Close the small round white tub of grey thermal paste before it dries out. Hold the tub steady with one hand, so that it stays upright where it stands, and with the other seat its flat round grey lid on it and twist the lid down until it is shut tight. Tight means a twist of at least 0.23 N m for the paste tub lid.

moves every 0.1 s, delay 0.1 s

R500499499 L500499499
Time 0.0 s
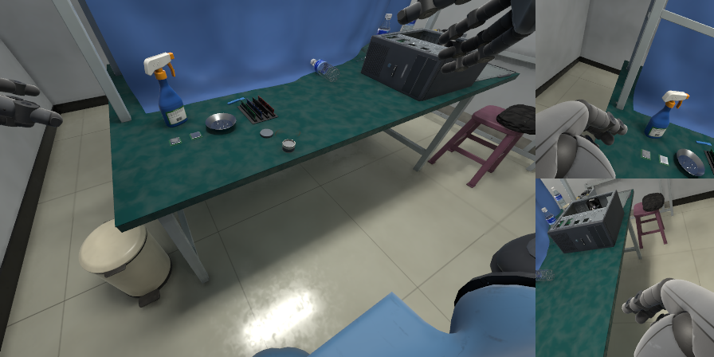C546 R557515338449562559586536536096t517487622i529606624m506607625r482607621e622487255 L427531316555560558577490438096t517513622i529394624m506393625r482393621e390567246

Lm500502500
Lm500519499r501511502
Lm500544486r504542495
Li500501500m500555464r505563468
Lm500542457r504552450
Lm500519469r501524456
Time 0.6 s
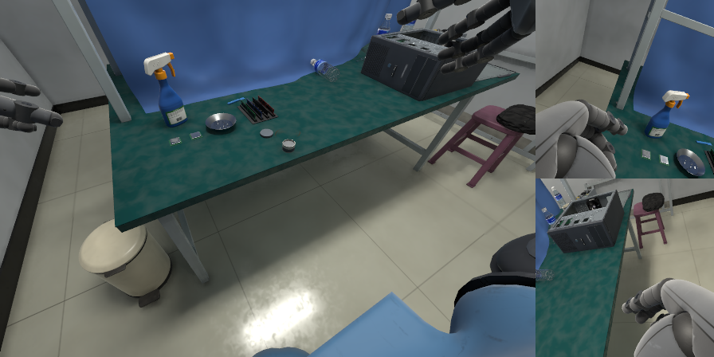C546 R557515338449562559586536536096t517487622i529606624m506607625r482607621e622487255 L427531316555560558578490438076t517513622i529395624m506446600r487449604e390567246

hold
Lm500501494r500501493
Lm500500495r500499495
Rm500498500
Rm500481499r501490501
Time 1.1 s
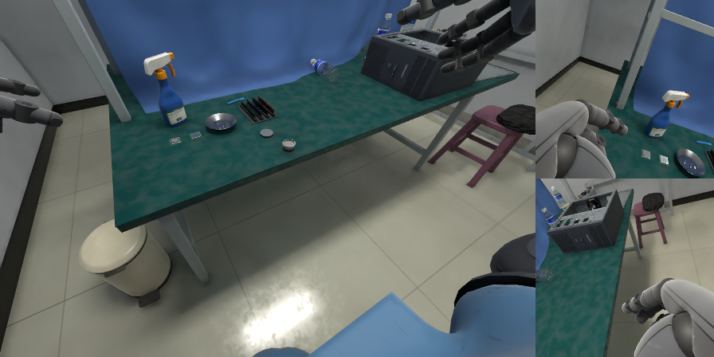C546 R557516338449562559586536536096t517487622i529606624m506607625r482607621e622487255 L427531316555560558577490438071t517513622i529395624m506456576r487460568e390567246

Rm500456486r504458495
Ri500499500m500445464r505437468
Rm500458457r504448448
Rm500481469r501477454
Rr500496476
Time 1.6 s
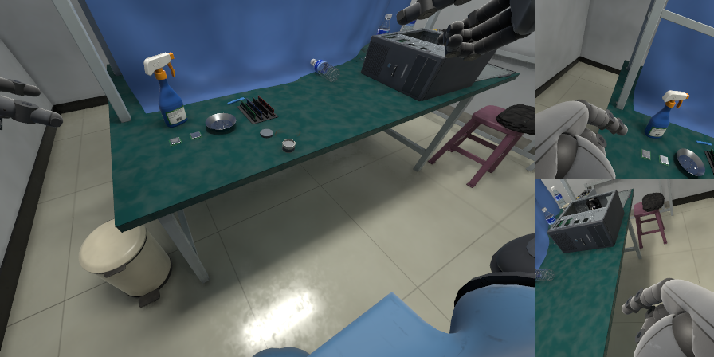C546 R557516338449562559586536536071t517487622i529605624m506546586r487540581e622487255 L427531316555560558577490438071t517513622i529395624m506456575r487459567e390567246

Rm500499494
Ri500499501m500500495r500500497 Li500501501
R497499502501498500500t500506502i499489502e501501510 L504499501t500494502i499511502e498498500
R492501509501496499500t500511502i498484502e503504524 L509499506500501500500t500489502i498516502e496493500
R485505520501492498500t500512501i499487500e500502534 L517499515500503500500t500488501i499514500e496487503
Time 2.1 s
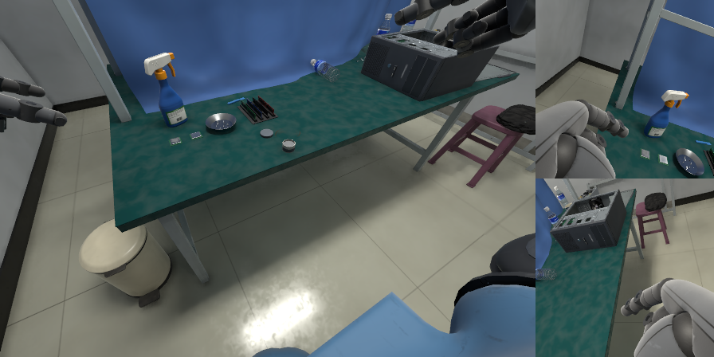C546 R556516339448562559585536538065t517490623i528598625m506544575r487540567e622488256 L428531317555560558577490437065t517510623i528402625m506456575r487459567e390567247

R478508531502488498500t500511500i499491499 L525500523500504500500t500489500i499509499e501485509
R472510538503484497500t500510500i500497500 L531501527500505500500t500490500i500503500e511490518
R469512541503482496500t500504500i500495500 L536501530500506500500t500496500i500505500e520494524
R467513543503481496500t501515500i499484499m500500498r500500498 L538502532500506500500t500486500i499515499m500500498r500500498
R467514544504479497500t500502500i500498500m500500501r500500501 L538501532500506500500t500498500i500502500m500500501r500501500e523493523
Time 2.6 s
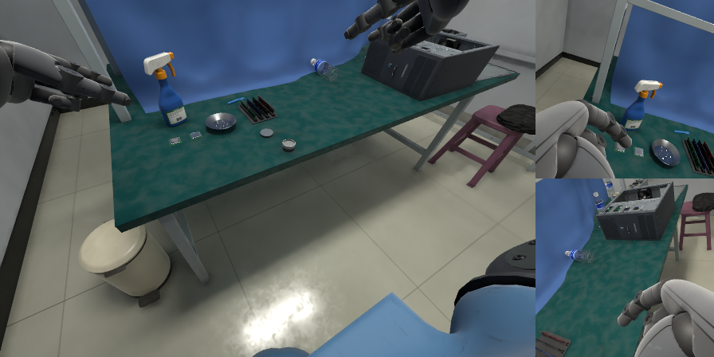C546 R542522359438564545574529561042t517505624i527585625m506544575r487540566e619487276 L445532331560561552571490431043t517495624i527416625m506456575r487459567e394560254

R467515544504478497500i500504500m500500501r500500501 L537501531500507500500i501496500m500500501r500500501e515484518
R467515544504478496500m500500501 L537501531501507501500m500500501r500500501e511477515
R466516543505477496500 L536502532501507500500e517482517
R466518543505475496500 L536503532500507500500e526489519
R468518541505475496500 L536503531500508500500e530492519
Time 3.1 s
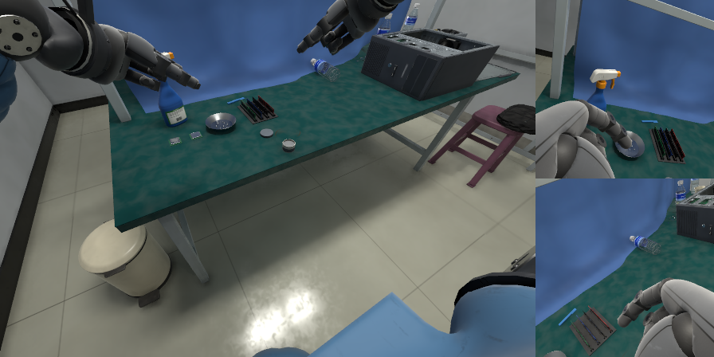C546 R523532383429568520543520588041t517507624i527585625m506544575r487540567e608489299 L466534349565562543562490422041t517493624i527415625m506456575r487460567e404551264

R471517538505475496500 L536502531500508500500
R474516533505477496500 L533503528500508500500e528488515
R478515528505480497500 L529502524500508500500e521481511
R482511520504483497500 L522502519500506500500e514479507
R488507513503488498500 L515500513501504500500e510483505
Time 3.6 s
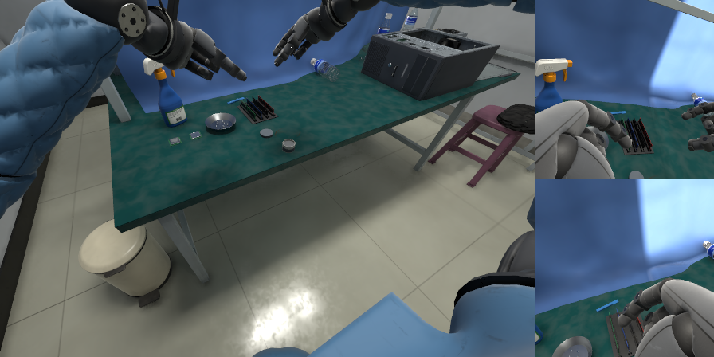C547 R509543401432573494504511599041t517507624i527585625m506544575r487540567e595500319 L484537365571563532549489413041t517493624i527415625m506456575r487460567e419544273

R493502506502494499500 L508499506501503500500e506490503
R497499500501498500500 L502498501e503496501
Le501499500
hold
R500499499
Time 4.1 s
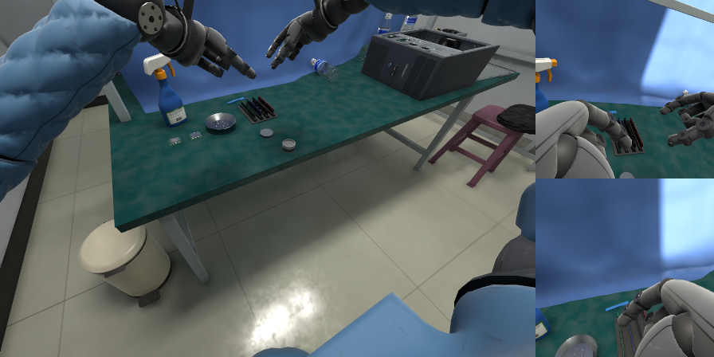C547 R507544404434574490495509599041t517507624i527585625m506544575r487540567e591505324 L488537368572563530546490412041t517493624i527415625m506456575r487460567e421538274

hold
hold
L499497497
hold
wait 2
R499499498 L500500498
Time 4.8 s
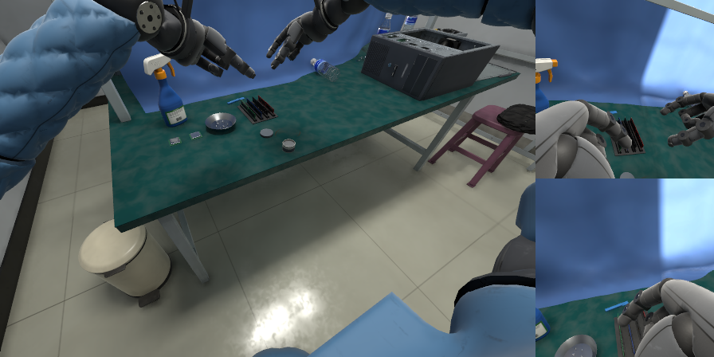C547 R507545404434574490495509599041t517507624i527585625m506544575r487540567e591505324 L487537368572563530546490412041t517493624i527415625m506456575r487460567e421538274

R499504499e497507504 L499504498e504513503
R499511499e497514505 L499510499e506525506
R499518500499500500500e499519506 L499518500499500499500e505532509
R500521500e499522506 L500522500e504536509
R500524499e500523507 L499524499e504538509
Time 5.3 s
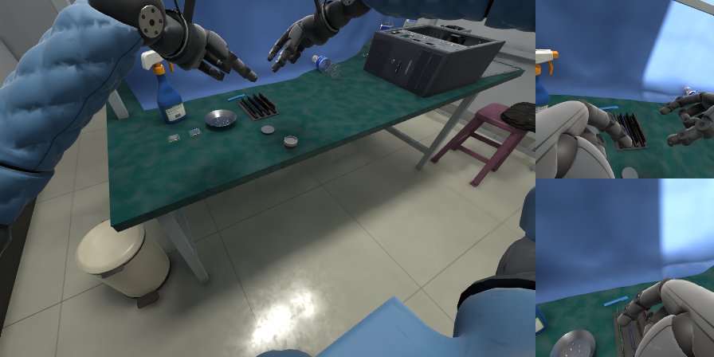C547 R508546402434574489495510599041t517507624i527585625m506544575r487540567e592504323 L488538366572563529546488412041t517493624i527415625m506456575r487460567e424542273

R499522498e500523507 L500523498e503536508
R499519498e500522506 L500519499e502531508
R500517498500500499500e500521506 L500518499e502529509
R500518498e500522506 L500519498e502529509
R500518498e500522506 L499519498e502529508
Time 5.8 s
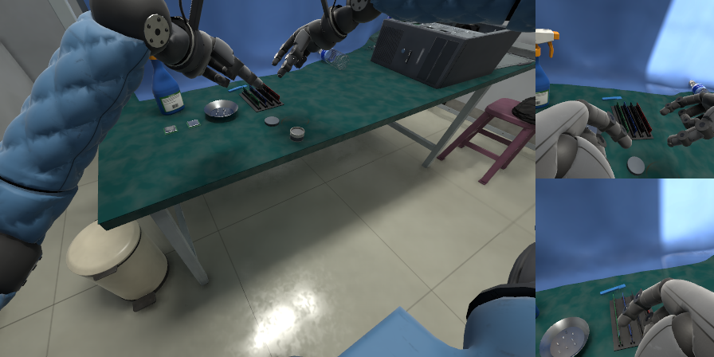C547 R511547396434575489495510599041t517507624i527585625m506544575r487540567e597504319 L491539360572563529546488412041t517493624i527415625m506456575r487460567e428549272

R500517498e500521506 L500517499e502527508
R499517498e500521506 L500517499e502527508
R499517498e500521506 L500516498e502526508
R500517498e500520505 L500517498e502526508
R500516498e500520505 L500516498e503527508
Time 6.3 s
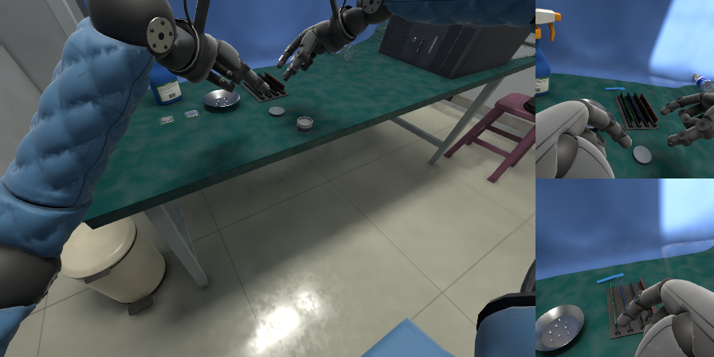C547 R514547391434575489495510599041t517507624i527585625m506544575r487540567e602504315 L495539354572563529546488412041t517493624i527415625m506456575r487460567e431554270

R500516498e500521506 L500517498e504528508
R500515498e501521505 L500516498e504526508
R500514498e500520505 L500515498e504526508
R500514497e501520505 L501515498e506527508
R500513497501500501500e501520504 L501513497e508526509
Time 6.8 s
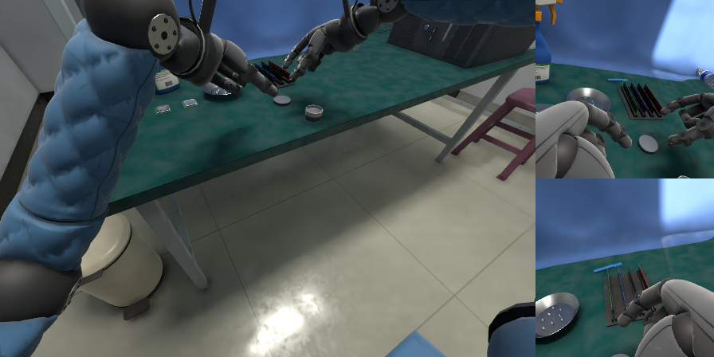C547 R517545384434575489495510599041t517507624i527585625m506544575r487540567e607504311 L498537348572563529546488412041t517493624i527415625m506456575r487460567e436557269

R501507497e501518503 L500507497e509522509
L500501497501500501500e509514505
R500497497 L501498497e506505501
hold
hold
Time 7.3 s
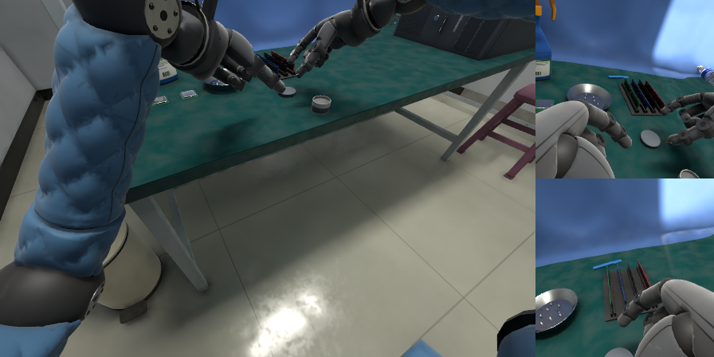C547 R519541380434574490495509599041t517507624i527585625m506544575r487540567e611505307 L500533344571563530546490412041t517493624i527415625m506456575r487460567e442560269

hold
R497504502i500499500
R494509505t500501500i500497500
R493516507t500503500i500496500m500500498r500500498
R494521506t500499500i500499500m500500499r500500499
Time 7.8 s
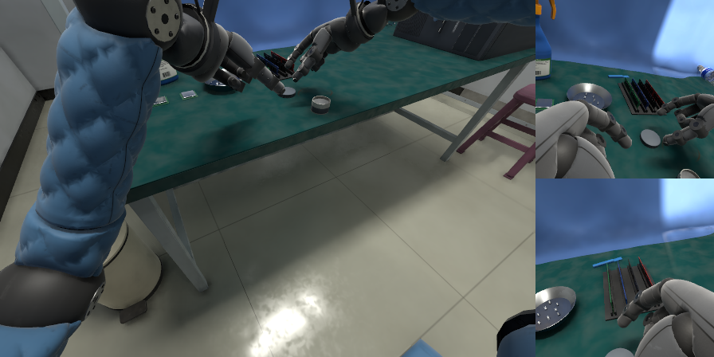C547 R518545382434574490495510599040t517508624i527583625m506544575r487540567e610504309 L500534344572563530546490412041t517493624i527415625m506456575r487460567e442560269

R496522504t500503500i500497500m500500499r500500499
R498521501t500501500i500501500m500500501r500500501
R499517499t500501500
R499511499i500502500
hold
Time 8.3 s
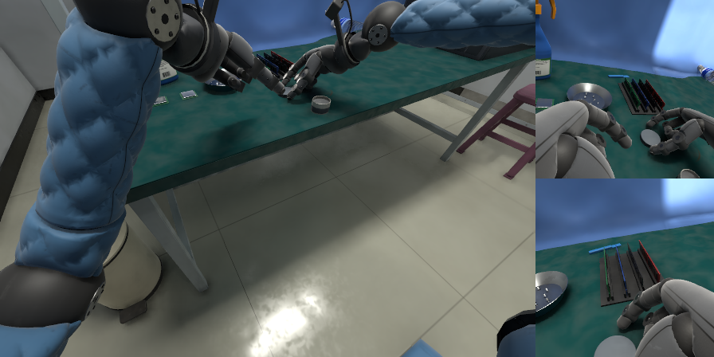C547 R516556384434574490495509599037t517509624i527582625m506544574r487540566e607506312 L500534344572563530546490412041t517493624i527415625m506456575r487460567e442560269

R500503498
Ri500502500
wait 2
R500502498
R500501498t499501499i500498500
Rt499504500i499495500
hold
Rt499505500
Ri499495500
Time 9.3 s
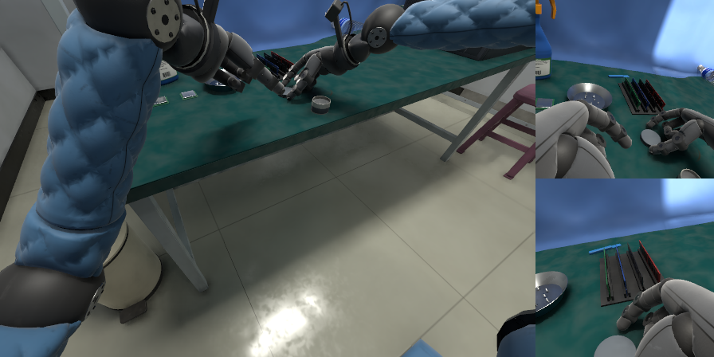C547 R516556385433574490495509599035t517510624i527580625m506544575r487540567e607507312 L500534344572563530546489412041t517493624i527415625m506456575r487460567e442560269

L500498499
Rt499504500i499495500
R500501498t499504500i499495500
Ri499495500
Rt499505500i499495500
Ri499494500
Rt499505500i499494500
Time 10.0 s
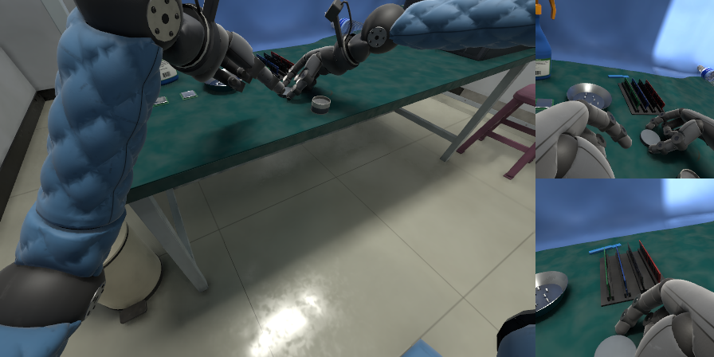C547 R516556385433574490495509599030t518513624i526574625m506544575r487540567e607507312 L500534344572563530546490412041t517493624i527415625m506456575r487460567e442560269

Rt499501500i500498500
Rt500505500i500495499m500500499r500500499
R500500498m500500497r500500497
R501493498500499499500t500506500i500494499
R503483496500498499500t499506499m500500497r500500497 L500499499
R511470492500497500500 L504499500500501500500
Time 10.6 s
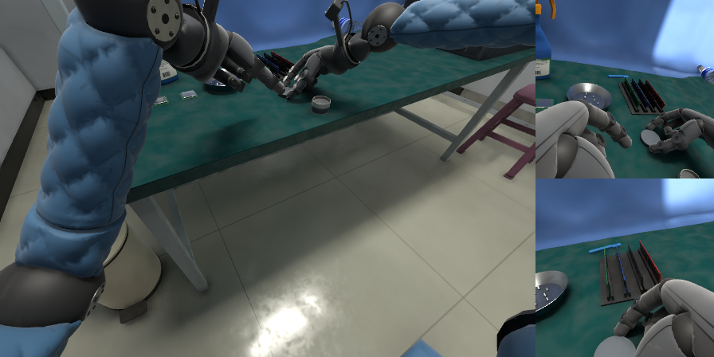C547 R516555384434574489495510599027t517514624i526571625m506544572r487540564e607506312 L500534344572563530546489412041t517493624i527415625m506456575r487460567e442560269

R522465488500495500500t501505499m500500498r500501498 L509500503e499495502
R533470482500495500500 L517503507500502501500e496488503
R540479478500495500500 L522505511500504501500e496483504
R543490476500494500500 L526506513500504501500e500480505
R541501477500494500500 L526507514499504501500e504478505
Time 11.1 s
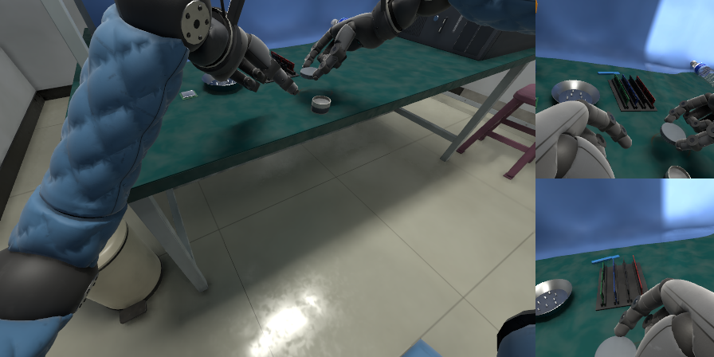C547 R530541377435574485487509599027t517514623i526571625m506544570r487541562e619514303 L507536347572564527542490410041t517493624i527415625m506456575r487460567e442555270

R532508482500494499500 L527507514500504500500e507477505
R522512487500495499500 L527506514500504500500e511477504
R512512492500496500500 L525506513500504501500e515479504
R505508496 L522505511500503501500e516482503
R501503497499499499500 L515503507500502500500e513487502
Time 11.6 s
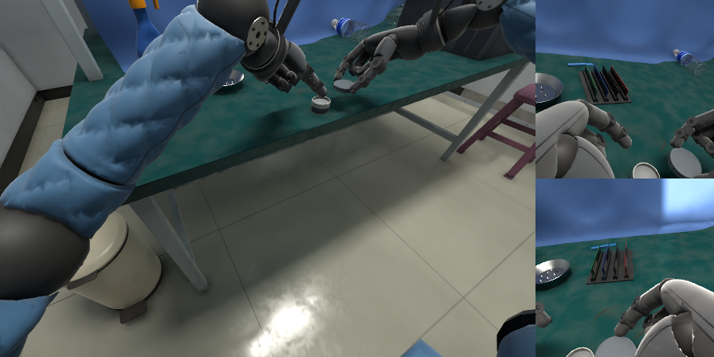C547 R545545369436574479478509597027t517514623i526571625m506544570r487541562e628532296 L522541356573566520536489407041t517493624i527415625m506456575r487460567e446542273

L510500503500502500500e509491500
L504499501
R500499499
L500499499
hold
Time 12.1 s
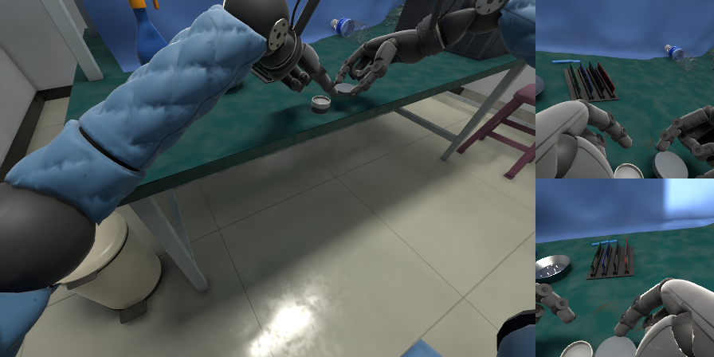C547 R546547369437574478477510597027t517514623i526571625m506544570r487541562e629532296 L527542358573566518533489406041t517493624i527415625m506456575r487460567e450538273

hold
hold
R499497498
R499496497
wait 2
L498502502i500502500
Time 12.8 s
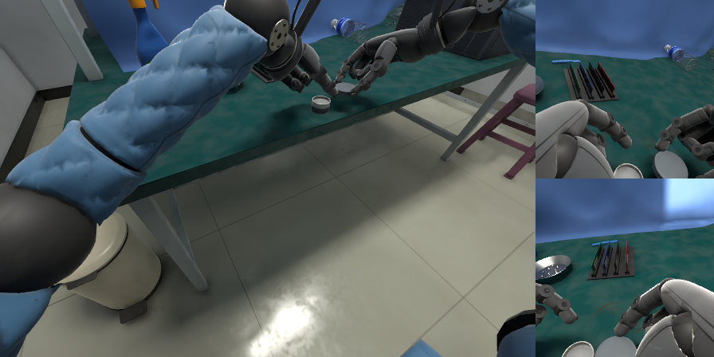C547 R546546368437574478477510597027t517514623i526571625m506544570r487541562e629532296 L527542358573566518533489406041t517493624i527415625m506456575r487460567e450538273

L498506506500500501500t500499500i500503500e502496500
L499512508t500489500i499511500m500500498r500500498e502493500
L499516508501500501500t500497500i500501500m500499500r500501500e501494500
Rt502505500m500500499 L500519506501500502500t500492499i499508499m500500499r500500499e502497500
L502521503t500503500i501496500m500500501r500500501e504498501
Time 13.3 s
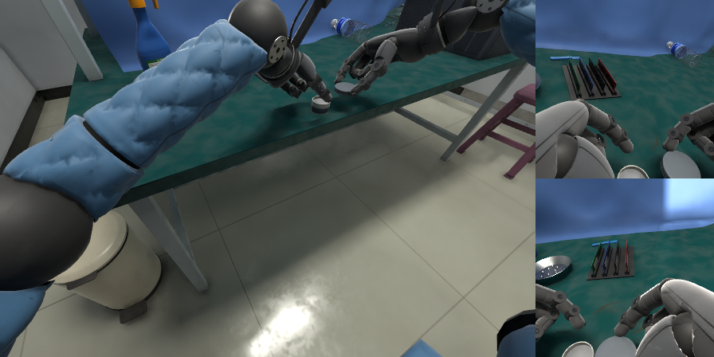C547 R546546368437574478477510597027t517514623i526571625m506544570r487541562e629532296 L527548362572567518533490406031t517487624i526422625m506456574r487460566e450535273

L503516501t500503500e503499500
L502509499e503499500
L500504498e503501501
L499500498500499501500
hold
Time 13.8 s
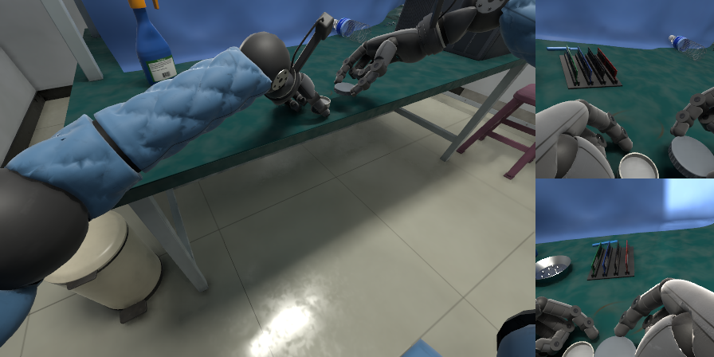C547 R546546368437574478477510597027t518514624i526571625m506544569r487541562e629532296 L528555364571568518533490406036t517489624i527418625m506456575r487460567e450534273

Lt500497500i500503500
Lt500495500i500505500
Lt500495500
Lt500496500i500505500
Lt500497500i500505500
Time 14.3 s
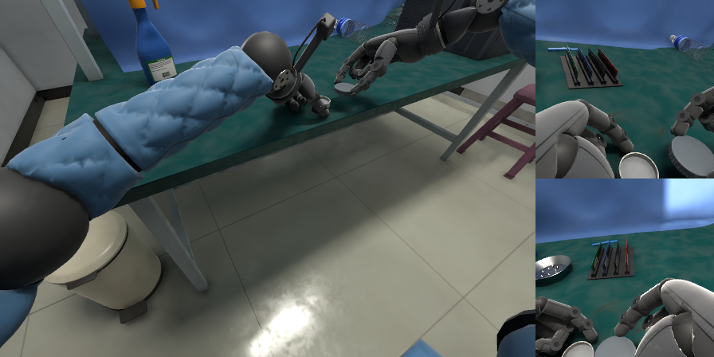C547 R546546368437574478477510597027t518514624i526571625m506544569r487541562e629532296 L528556364570569519534491406030t517486624i526422625m506456575r487460567e451534273

Lt500497500i500505500
Lt500496500i500505500
Lt500496500i500505500
Lt500495500i500505500
Lt500493499i499507499
